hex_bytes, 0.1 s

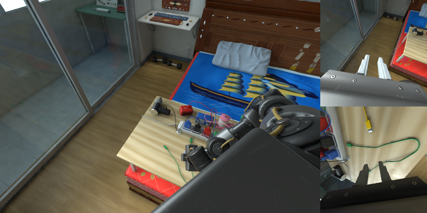R 132 760 337, -10 90 43, -4 43 -90, 29. L -568 454 162, -2 62 78, 97 19 -13, 25. Base. Head -35 48. Camera 1601, 0 74 67, 100 0 0

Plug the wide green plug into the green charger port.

83279980984884865DBC0800800800800800800C4B800800800800800
